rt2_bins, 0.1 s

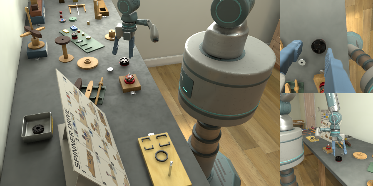R 355 -272 56, 0 1 -100, -92 38 1, 64. Base. Camera 501 797 704, -14 -76 -64, -99 17 2

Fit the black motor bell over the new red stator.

0 128 128 126 128 128 128 75 128 128 128
